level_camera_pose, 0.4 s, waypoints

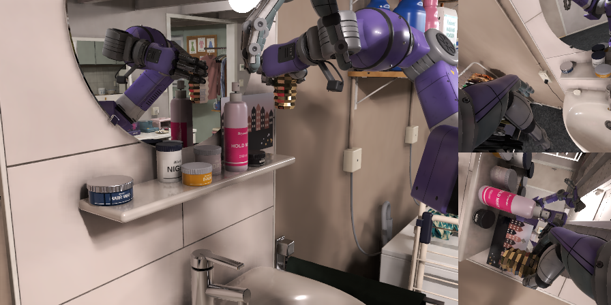R 114 39 1006, 14 35 93, -99 0 15, 39, tips 15 11 125, 21 65 126, 4 65 125, -13 63 122. L 84 0 568, 0 100 0, 99 0 13, 96, tips 15 12 123, 21 -106 124, 4 -106 125, -13 -107 122. Camera 1436, 0 20 98, 100 1 0
R529510502514535593401500515039t500500500i500500500m500500500r500500500 L521500392500600500599500513096t500500500i500500500m500500500r500500500

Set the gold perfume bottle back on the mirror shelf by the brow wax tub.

R524518511492534594400500491024t498522497i499488496m500494498r500498499
